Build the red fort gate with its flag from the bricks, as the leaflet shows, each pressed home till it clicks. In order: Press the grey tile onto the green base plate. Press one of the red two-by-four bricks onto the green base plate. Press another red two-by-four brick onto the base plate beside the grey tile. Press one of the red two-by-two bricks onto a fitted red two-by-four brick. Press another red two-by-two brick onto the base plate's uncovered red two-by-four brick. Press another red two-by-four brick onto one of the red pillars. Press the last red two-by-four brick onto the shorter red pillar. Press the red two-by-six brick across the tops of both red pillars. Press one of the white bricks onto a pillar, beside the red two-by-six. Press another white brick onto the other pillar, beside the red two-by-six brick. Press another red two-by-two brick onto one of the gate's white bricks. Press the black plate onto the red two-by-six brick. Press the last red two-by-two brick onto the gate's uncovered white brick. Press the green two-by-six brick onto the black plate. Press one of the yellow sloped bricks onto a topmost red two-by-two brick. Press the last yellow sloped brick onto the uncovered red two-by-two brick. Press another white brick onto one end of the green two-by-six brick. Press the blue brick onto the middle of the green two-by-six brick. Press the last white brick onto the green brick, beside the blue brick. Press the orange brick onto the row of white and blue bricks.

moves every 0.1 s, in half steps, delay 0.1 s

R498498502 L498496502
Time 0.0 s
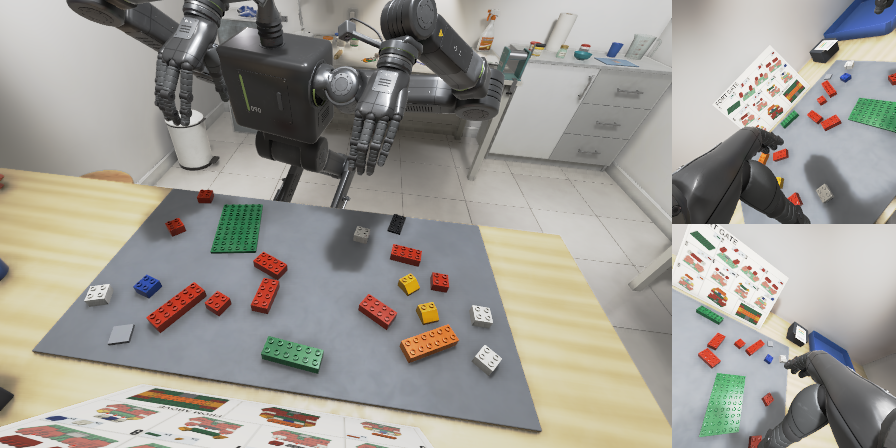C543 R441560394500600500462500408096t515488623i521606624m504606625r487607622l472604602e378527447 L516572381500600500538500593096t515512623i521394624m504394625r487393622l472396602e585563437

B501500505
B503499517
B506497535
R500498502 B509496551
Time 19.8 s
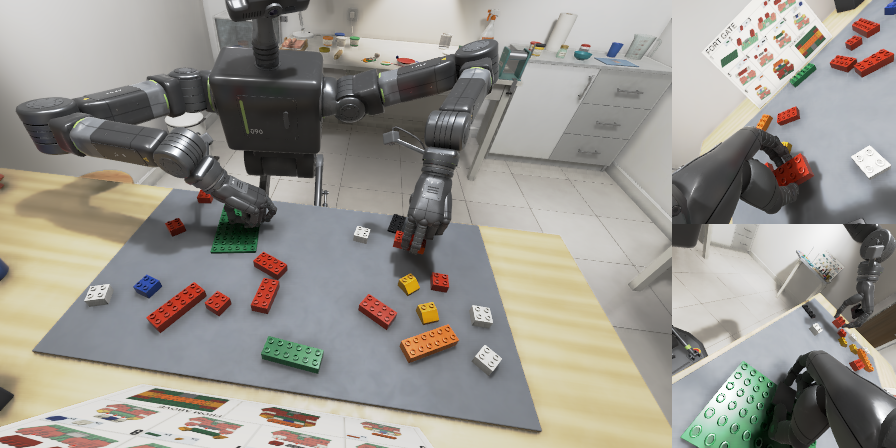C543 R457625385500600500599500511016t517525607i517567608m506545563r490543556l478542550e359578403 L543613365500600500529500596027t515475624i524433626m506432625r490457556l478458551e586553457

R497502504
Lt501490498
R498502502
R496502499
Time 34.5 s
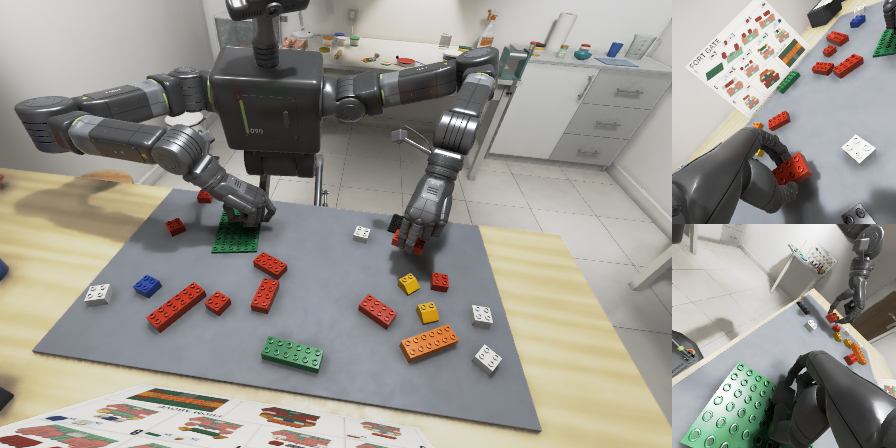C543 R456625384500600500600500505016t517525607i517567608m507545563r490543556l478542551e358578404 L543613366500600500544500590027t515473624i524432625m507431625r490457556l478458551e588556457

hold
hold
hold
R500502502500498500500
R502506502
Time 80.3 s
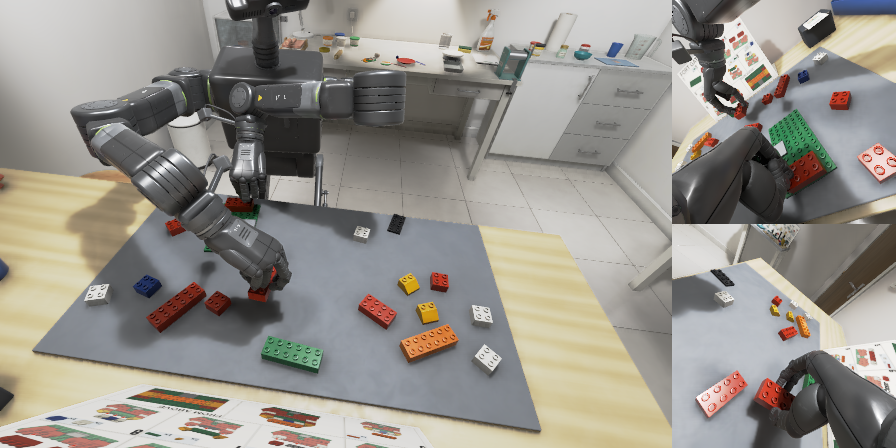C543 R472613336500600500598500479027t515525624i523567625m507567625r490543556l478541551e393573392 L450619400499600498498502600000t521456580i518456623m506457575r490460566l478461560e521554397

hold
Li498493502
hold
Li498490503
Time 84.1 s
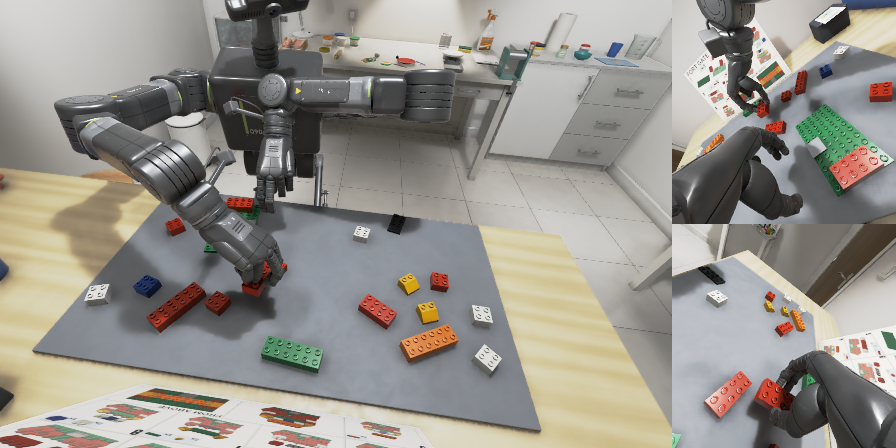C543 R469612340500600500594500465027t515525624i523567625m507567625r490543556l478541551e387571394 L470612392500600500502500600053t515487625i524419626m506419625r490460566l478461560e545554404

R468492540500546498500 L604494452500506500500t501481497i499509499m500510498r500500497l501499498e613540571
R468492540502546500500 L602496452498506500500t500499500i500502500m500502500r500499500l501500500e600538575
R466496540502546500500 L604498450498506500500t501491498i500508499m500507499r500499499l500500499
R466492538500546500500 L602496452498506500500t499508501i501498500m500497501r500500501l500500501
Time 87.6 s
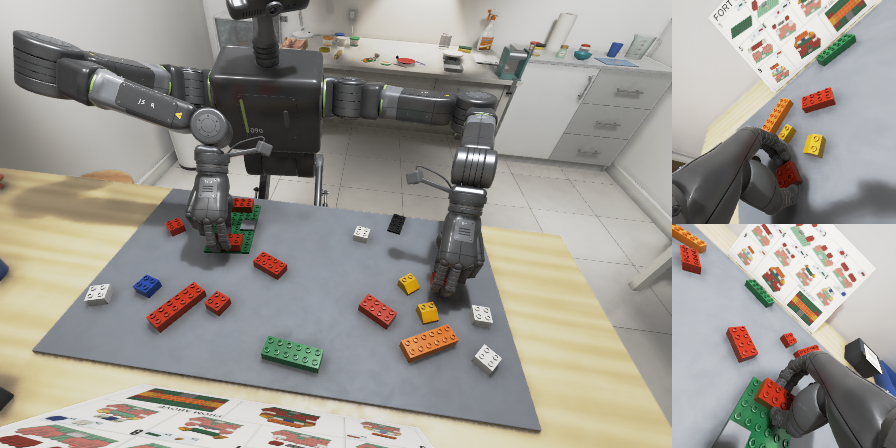C543 R446621368500600499501499400025t514526624i524566625m506566625r490542558l478541552e370550405 L556623349500600500519500598033t515477624i524429625m506429625r490460566l479461560e589577445

R498530502 Li500504500
R498530502i497478491 Lt501487497i499505499m500505498r500500499l500500499
R496528501t507544479i499478492m500479490r500500499 Lt503474491i498510497m500511495r500500497l500500497
L498496498t503471489i498512496m500513494l501500497
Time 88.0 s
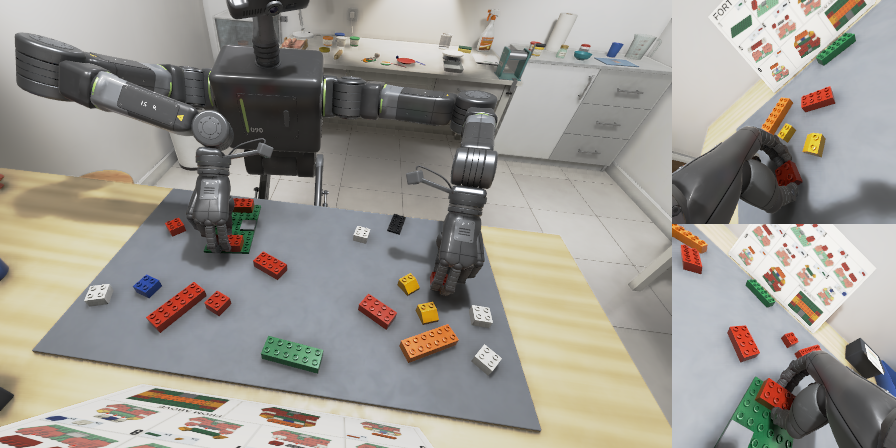C543 R446622368501600498501498400025t513526624i522565625m504566625r490543557l479541551e370551404 L556623349500600500519500598027t515474624i524431625m506432625r490460565l478461559e589577445

L498478498t502476492i499511497m500511496r500500497
L498460498i499513497m499513496r500500497l501499498
L498448500t502478493i499512497l501499498
L498450500t502480494i499511498m499511497r500500497l500500498
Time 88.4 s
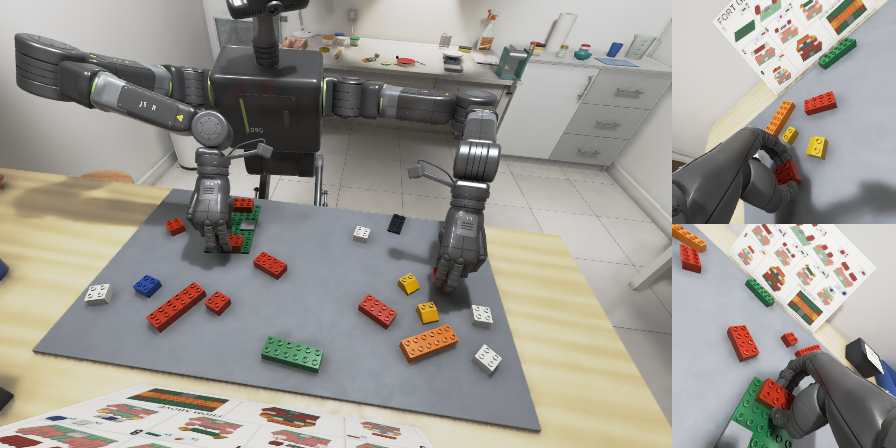C543 R446622368501600499501499400025t514525624i524565625m504565624r490543556l479541551e370551404 L556618349500600500519500598026t515472624i524431625m506431625r490460561l479460555e589577445

L496466497t501482495i499509498m500509497l500500498
Lt501485496i499508498r500499497l500500498
Lt501487496i499507498m500507497l500499498
Lt501488497i499506499m500507498r500499498l500499498
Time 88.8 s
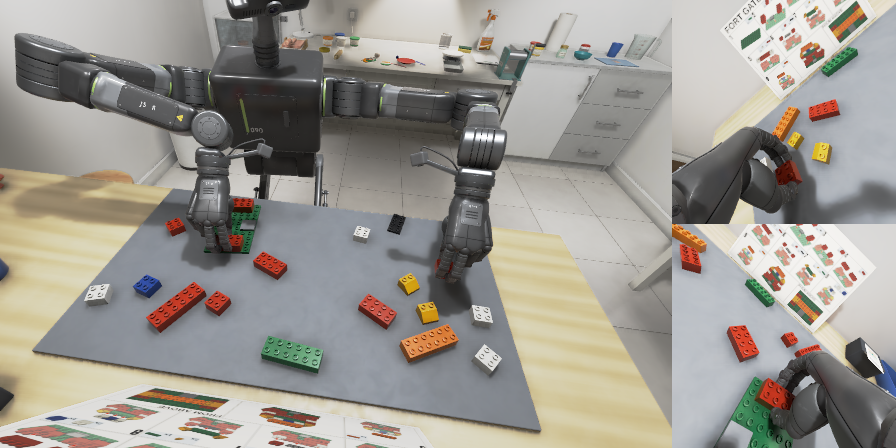C543 R446622368501600499501499400025t514525624i524565625m504565624r490543556l479541551e370551404 L556613349500600500519500598027t515473624i524432625m506432625r490460558l479460553e588575444

Li499505499m500506498r500499499
Lt501485496i499507498m500507497l500499499
Lm499508497r499499499
L501498496r499499499
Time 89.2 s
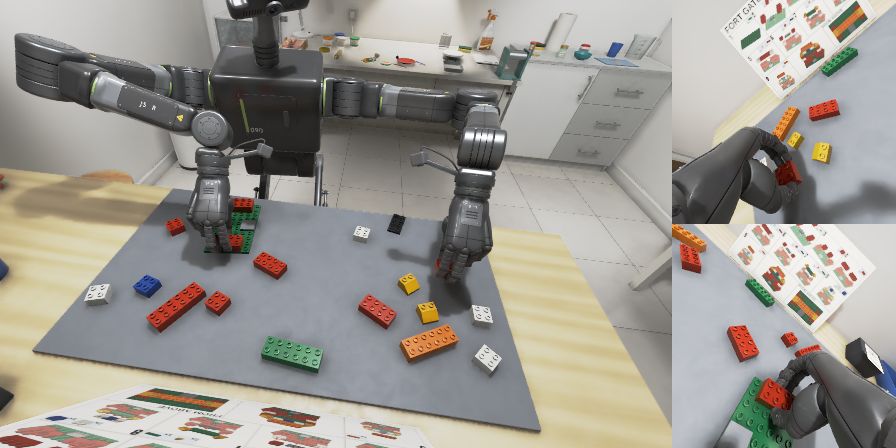C543 R446622368501600499501499400025t514525624i524565625m504565624r490543556l479541551e370551404 L556613349500600500519500598027t515474624i524432625m507432625r490459557l478458551e588575444

Lt501483495r500498499
Lt501482495i499508498m500509497
Lt501481495i499509498
hold
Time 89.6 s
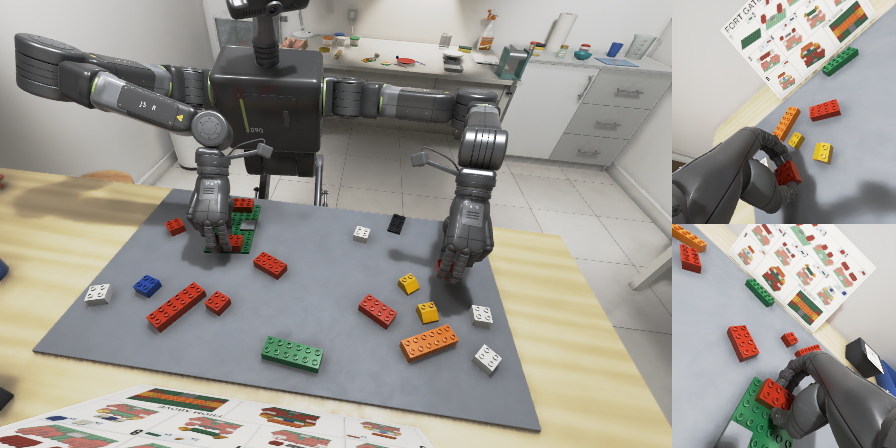C543 R446622368501600499501499400025t514525624i524565625m504565624r490543556l479541551e370551404 L556613348500600500519500598027t515473624i524432625m506432625r490457556l478458551e588575444

hold
R495532503e509510493 L488498500500504500500
R496536501504500501500e507510493 L475496505500508500500t502483495i499508498
R496536501506500501500 L454494510500516500500m500508497
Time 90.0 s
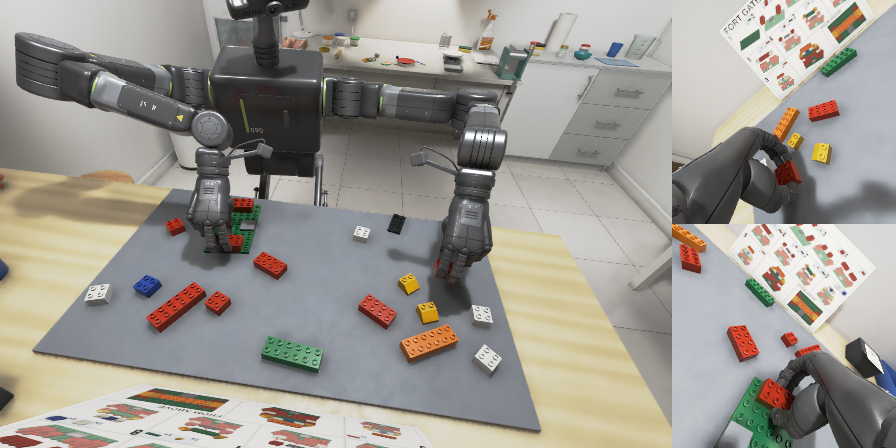C543 R446622368501600498501498400025t514525624i524565625m504565624r490543556l479541551e370551405 L555613349500600500520500598027t515473624i524432625m506432625r490457556l478458551e588575444

R496534501508500501500t505535487i497484495m501485494 L439494514500520500500t501484496
R496524501t501513498i499495499m501495499 L425496516500526500500i499507499
R497512504502498502500t500499500i500501500m500501500 L421494517500528500500e495492489
R497504504498500502500i501501500m499501500 L417490518500530500500e491488480
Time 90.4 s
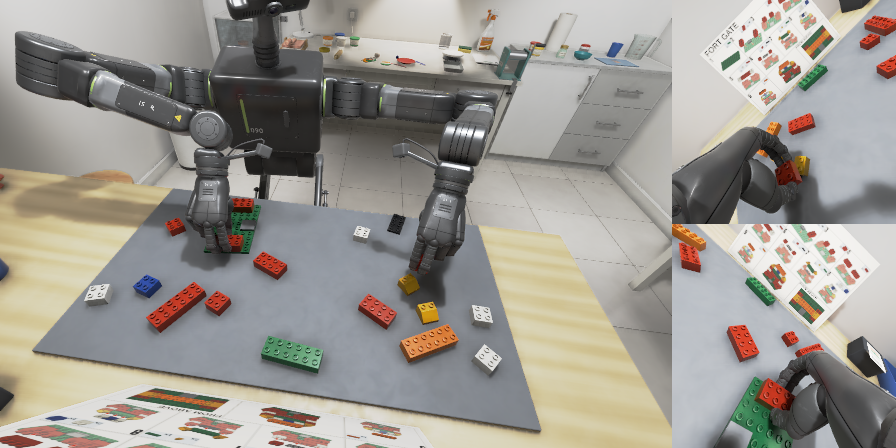C543 R446622367501600501501501400026t514524624i524565625m505565624r490543556l479541551e370551405 L543612352500600499535500594027t515473624i524432625m507432625r490457556l478458551e588575443

R497498506t500499499i501502500m499502500 L414486520500530500500t501485496m499508498e491488480
R497492506498500500500i500502500m499502500 L414486524500530502500t501486496i499506498m499507498e489490478
R497488506t500495499i500506500m500506500r500499501l500499501 L416488524500528502500t501487497
R499474504t501493500i500509500m501509501r500497503l501498503 L416490524502528500500t501488497m500506498
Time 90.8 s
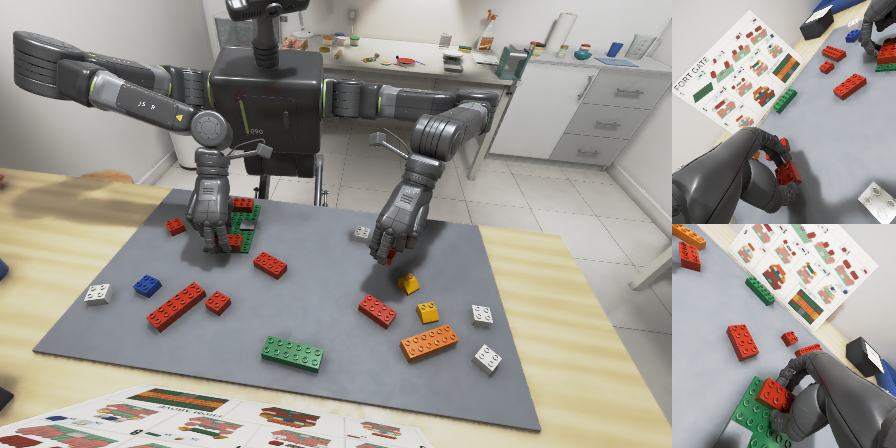C543 R446621368500600500501500400031t514522624i525568625m504568624r490543556l479541551e370550405 L526610356500600500554500584027t515473624i523431625m506432625r490457556l478458551e586573439

R498458502500498500500t501495501m502507501r500498506l500498505 L414492522502530500500t501487497m500507498
R495452505500492500500t501499501i499503501m502503501 L414490522500530500500t501485496i500507498
R488458516500484500500r500500503 L416492522500528500500m500508497
R481466532500468500500i499500500r500500502l500500502 L414492524500530500500e473486460
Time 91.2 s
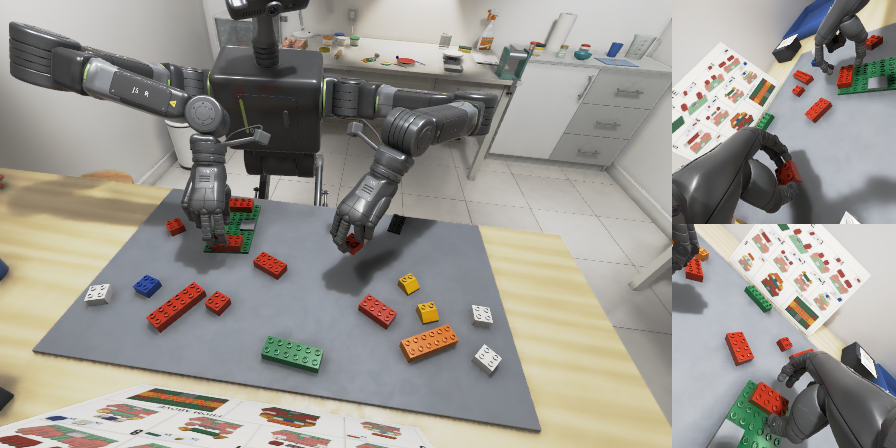C543 R446614369500600500504500400045t515516624i524576626m506576625r490540562l478539556e368547407 L510608360500600500570500572027t515473624i524431625m506432625r490457556l478458551e582572433

R474472541500456500500r500500502e434502537 L414492524500530502500t501484496e471486460
R469482548500446500500r500500502l501500502e423514544 L416492522500528502500e467488461
R466486552500440500500r500500502e417524547 L416494522500528500500
R464492555500438500500r500500502l500500502e418534549 L416498522500530500500
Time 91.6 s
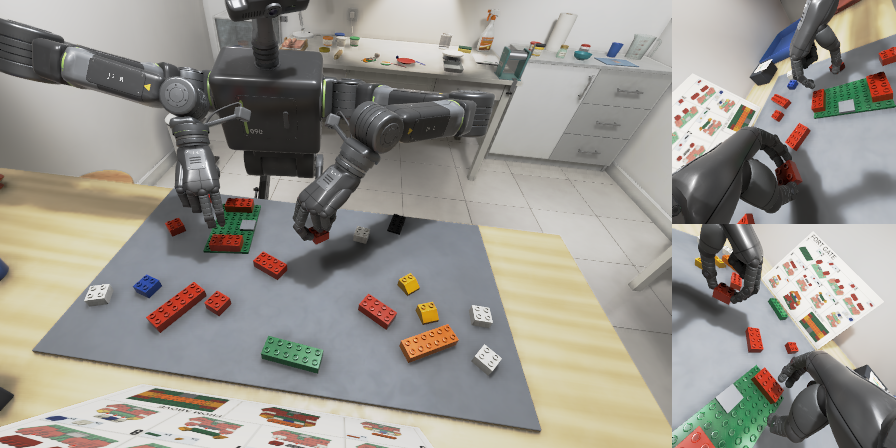C543 R441609377500600499535500406044t515517624i523576625m506576625r490540564l479539558e357547414 L493607365500600500583500556027t515473624i524432625m507432625r490457556l478458551e576569425

R464498557500436500500e424540550 L416500522500530500500
R466502556500436500500l500500501e430542549 L418502521500528500500
R466506554502436500500e441544544 L418500521500528502500
R466510556502436500500e450546541 L416504522500530502500
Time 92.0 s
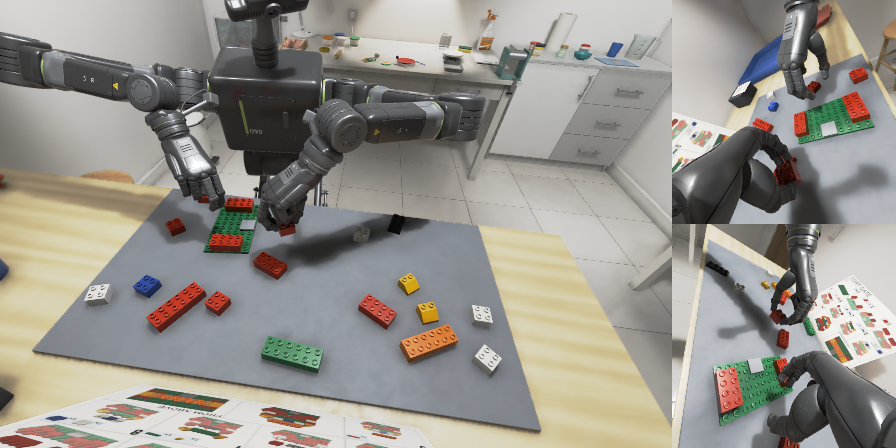C543 R434609388500600499572499431044t515517624i523576625m506576625r490540566l478539559e341554425 L476607370500600500592500538027t515473624i524432625m507432625r490457556l478458551e568567415

R468512556500436500500e456546538 L416506522500530500500
R468514556500438500500e461546535 L418510523500528500500
R466516554500438500500e471542530 L420510523500528500500
R468518552500440500500e478532525 L426512522500526502500
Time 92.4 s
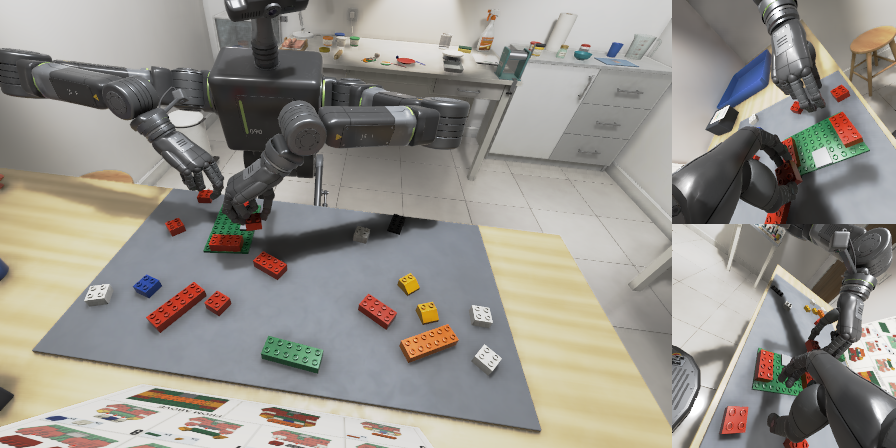C543 R427611399501600500594499467044t515517624i523576625m506576625r490540566l479539560e332564433 L459609374500600500598500519027t515473624i524432625m507432625r490457556l478458551e556567406

R473520547500446500500 L432520521500524500500
R481516534500460500500 L452520513500518502500
R489514523502474502500 L468522510500512500500
R496506512500486502500 L487514504
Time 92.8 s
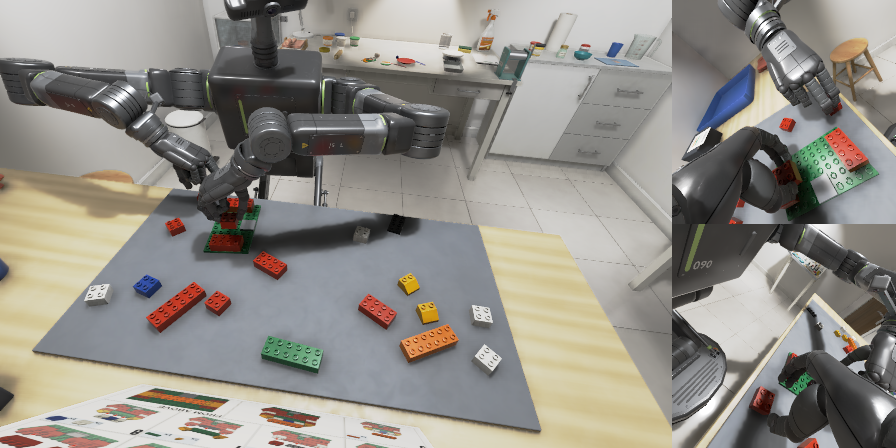C543 R422615407501600500600499500044t515517624i523576625m506576625r490540566l479539560e328569438 L447613377500600500600500503027t515473624i524432625m507432625r490457556l478458551e545569400

hold
R501498504500500500500 L502500502500500502500
L502498502
hold
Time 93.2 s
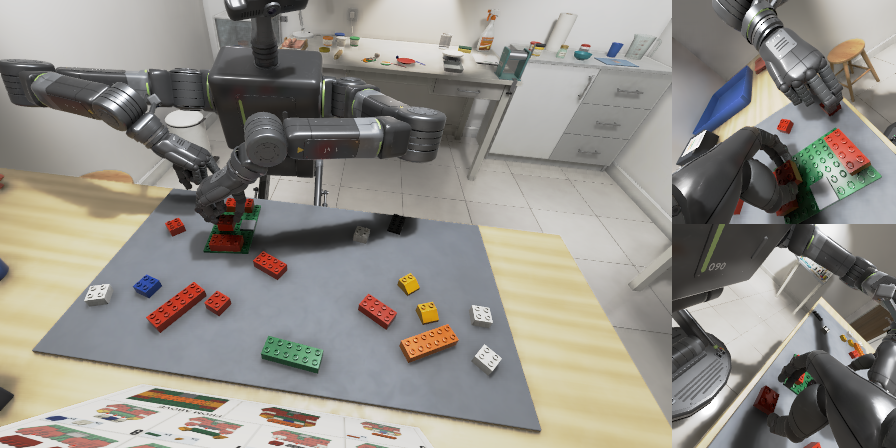C543 R422616408500600500600500504044t515517624i523576625m506576625r490540566l479539560e328570438 L445614378500600500600500502027t515473624i524432625m507432625r490457556l478458551e544571399

hold
hold
R504500501 L505498505
hold
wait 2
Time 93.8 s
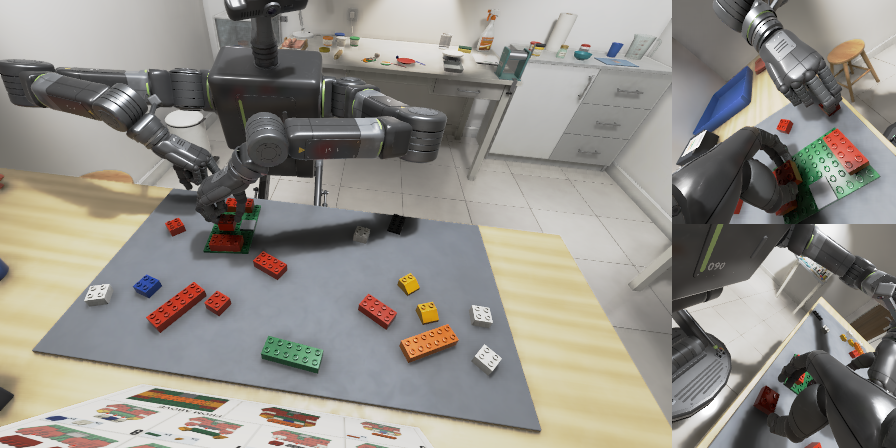C543 R422616408500600500600500504044t515517624i523576625m506576625r490540566l479539560e328570437 L446614378500600500600500502027t515473624i524432625m507432625r490457556l478458551e544571399

R502508502 L503502505500504500500
R502520502500498502500 L503506505500506500500
R502526502 L503516505
R502526502t500503500i500498500m500497500 L502522502
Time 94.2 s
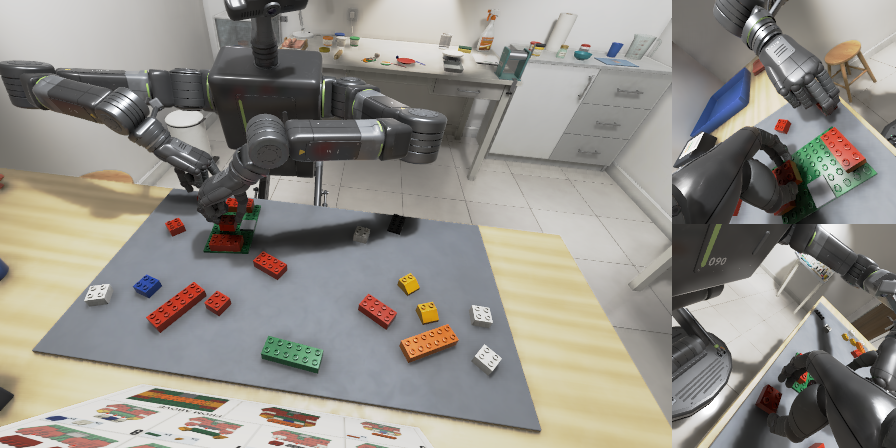C543 R422619408500600500600500504044t515517624i523576625m506576625r490540566l479539560e328571437 L446615378500600500600500499027t515473624i524432625m507432625r490457556l478458551e544572399

R502520502t500505500i500492500m500495500 L502522498
R502514500t500505500i500495500m500495500 L501518492
R502504500t500505500i500495500m500495500 L501512494t502484496i499507499
Rt500504500i500496500m500495500 L500510498t503479493i499509498m499510496
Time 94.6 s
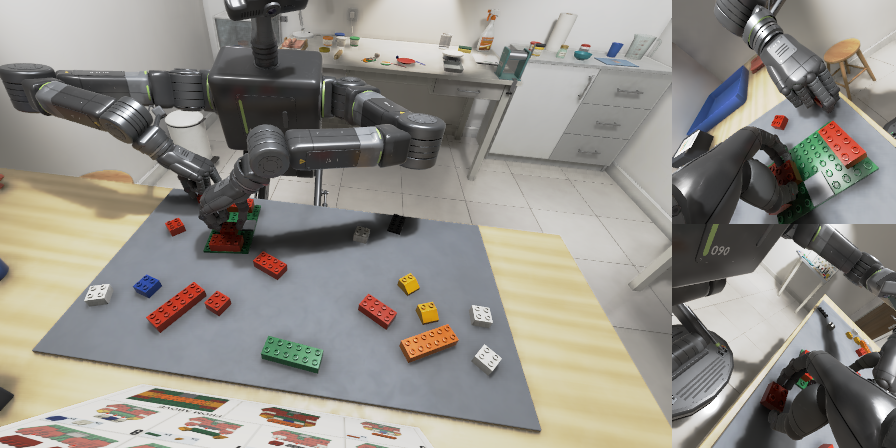C543 R422623408500600500600500505034t515522624i523570625m506571625r490540566l479539560e328572437 L446619377500600501600500499027t515473624i524432625m507432625r490457556l478458551e544574399

Rt500504500 L502508502t504466486i498516495m499517493r500501501l501500501
Rt501506499m500497499 L502510502t505459480i497521493m499521491
Rt502519495i499493498m500492497r500500498l500501498 L502516502
R502496500t503528491i499488496m500488495r500500497l501500497 L502520500i497521493m499522491r499499499l500500499
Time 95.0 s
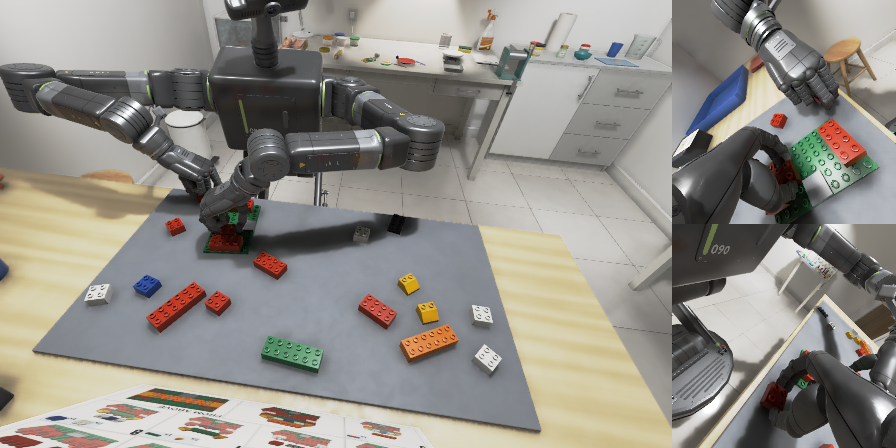C543 R422623408500600500600500505028t515524624i524568625m506568625r490540566l479539559e328573436 L446621377499600500600501499025t515472624i524432625m506432625r490458557l479458552e544575398

R502480500t502523493i499489497m500489496l501501497 L502522500
R502460500t501521494i499488497r500500497l501501498 L502524502t505459481
R500450500t501519494i499489497r500500497l500500498
R500452502t501517495i499491498m499490497l500500498
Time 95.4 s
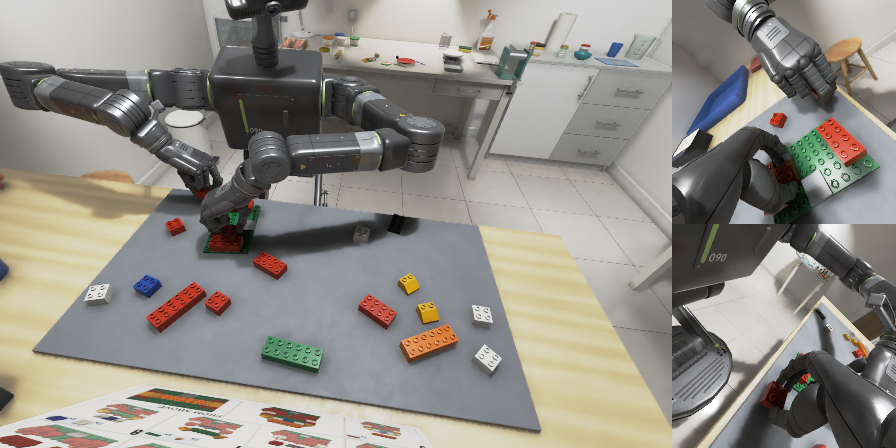C543 R422618408500600500600500505026t515526624i524567625m507567625r491540562l479540556e328571436 L446622377498600500600502499025t515472624i524432625m507433625r490457556l478458551e544576398

R500468500t501515496i499492498m499492497r499500497l500500498
R502486500t501514497i499493499m499493498l500501498
Rt501513497r500501497l500501498e498492502
Rt501512497i499494498m500494498l500501498 Le496502497
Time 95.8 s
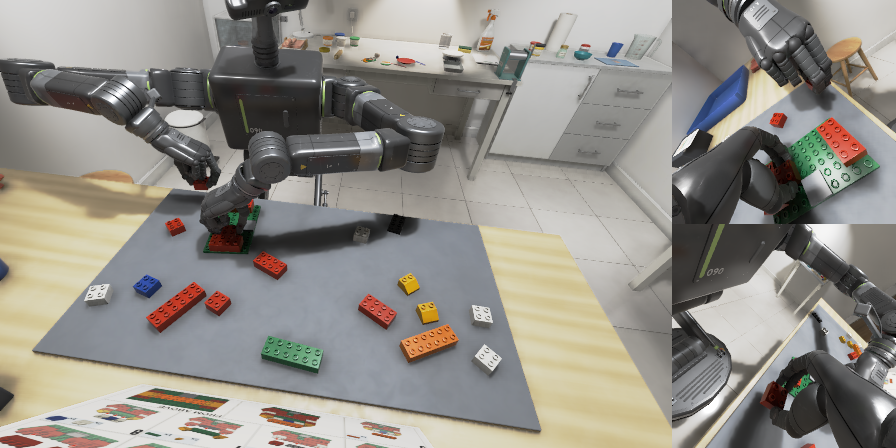C543 R422613408500600500600500505027t515525624i524567626m506567625r490540559l478541553e329570437 L446622377499600500600501499025t515472624i524432625m507433625r490457556l478458551e544576398

R500498500t501511497i499495498r500501498l500501498
Rt501509498m500495498r500501499
Rt501511498i499495499
Rt501515497i499493499m499493498r499502499
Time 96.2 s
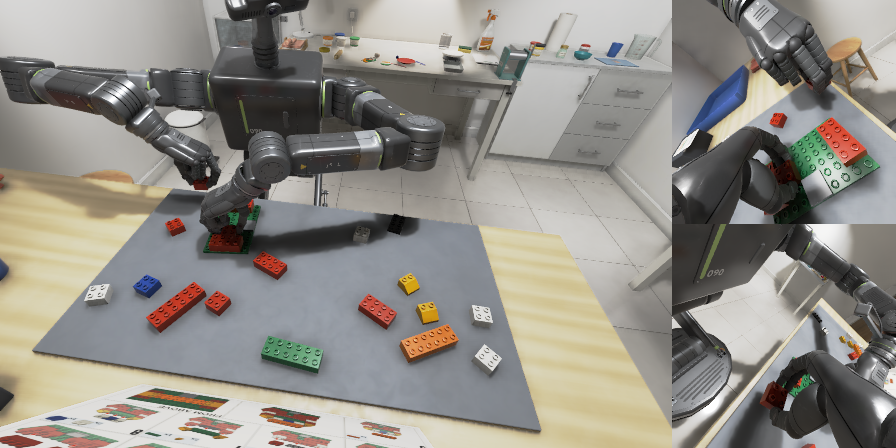C543 R422613408500600500600500505027t515525624i524567625m506567625r490542556l478542551e329569437 L446622377498600500600502499025t515472624i524432625m507433625r490457556l478458551e544575398

Rt502517496i499492498m499492497
R498498498t501516496
Rt501514497i499493498m500493498
Rt501513497m500494498
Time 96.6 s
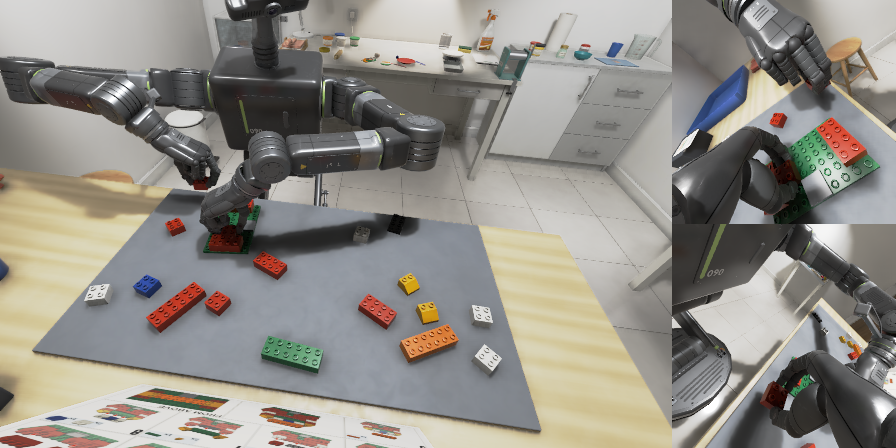C543 R422613408500600500600500505027t515525624i524567625m506567625r490543556l478542551e329569437 L446622377498600500600502499025t515472624i524432625m507433625r490457556l478458551e544575398

Rt501512497i499494499
hold
Rt501511497m500495498
Ri500495499 L502518502t502477492i498511497m499511496
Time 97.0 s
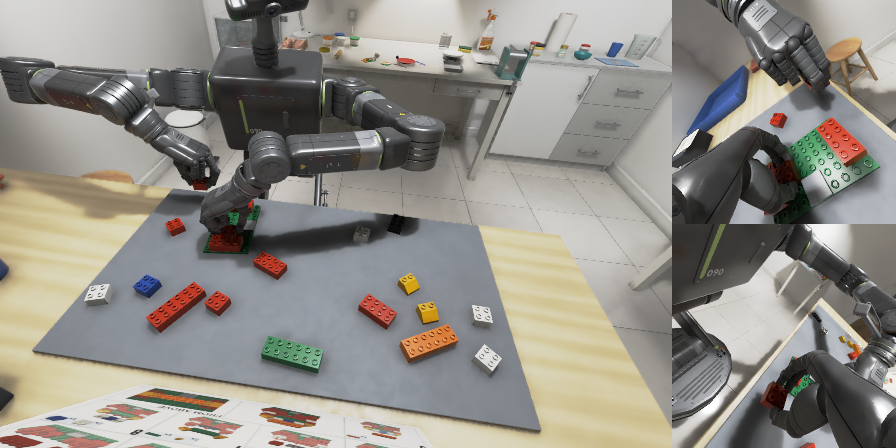C543 R422613408500600500600500505027t515525624i523567626m506567625r489543556l478542551e328569437 L446622377499600500600501499025t515472624i524432625m507433625r490457556l478458551e544575398

Rt501510498 L502510502t500499500i500501500m500501500
Rt501512497i500494498 L502504502t500501500i500499500m500499500
Rt501513497m500494498 L504500503t500501500i500498500m500498500
Ri499494498 L504496503t500501500i500498500m500498500
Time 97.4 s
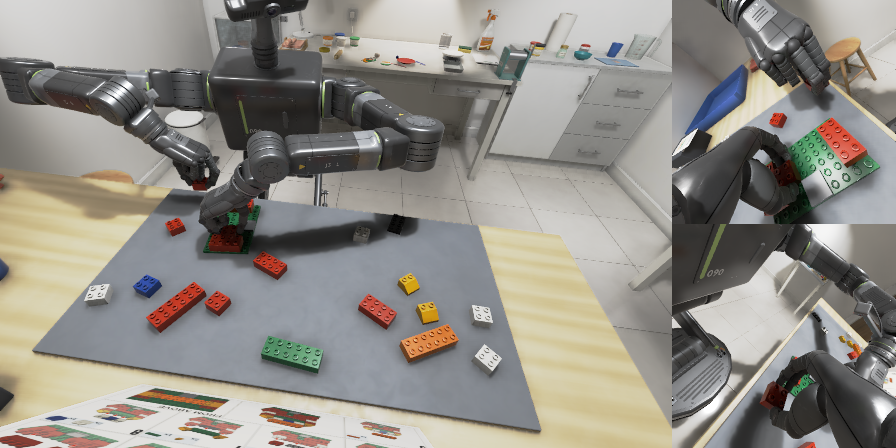C543 R422613408500600500600500505027t515525624i524567625m506567625r489543556l478542551e328569437 L446622377499600501600501499029t515475624i524431625m507431625r490457556l478458551e544575398

Rt501515497i499493499m500493498 Lt500502500i500498500m500498500
Rt501516496i499492498 L502484502t500509500i500492500m500492500r500502504l500501503
Rm499492497 L502466502t500508500m500493500r500501503
Rt501514497i499493498m499493498 L508452499500498500500t500505500i500496500m500497500r500502507l501502506
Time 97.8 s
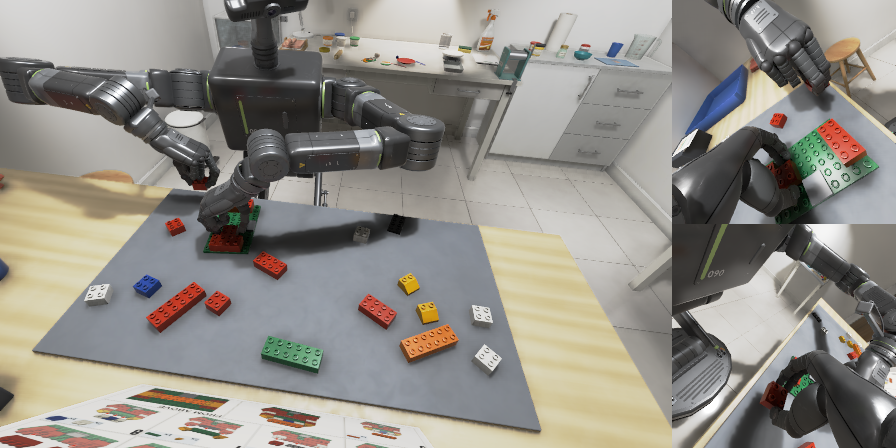C543 R422613408500600500600500505027t515525624i524567625m507567625r489543556l478542551e328569437 L446620377500600500600500499041t515481624i524425625m507425625r490458558l478459552e544575398

Rt501513497 L519452493500494500500t500501500i500501500r500500504l500501503
Rm500494498 L537460479500488500500r500500504l500500503e524478516
Rt501512497i499494498 L559468468500482500500r500500502l500500502
L579474459500476500500r500500502
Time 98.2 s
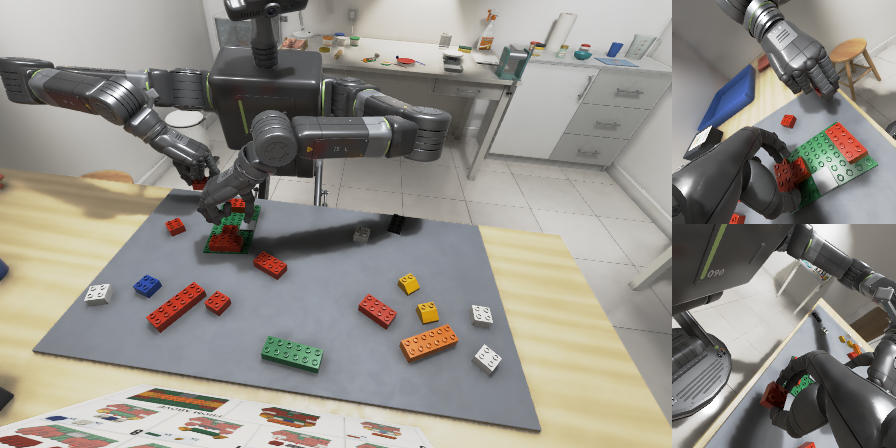C543 R422613408500600500600500505027t515525624i524567625m506567625r490543556l478542551e328569437 L451611374500600500600500505044t515483624i524424625m507424625r490459563l478460557e546571400

Rt501511498i499495499 L590480452500470500500l501500501
R506496499t501513497i499494499 L596484447500468500500r500501501l501500501e555496536
R511492495t501514497 L596490447500468500500e549498535
R518490490 L594496447500470500500r500501501e544502533
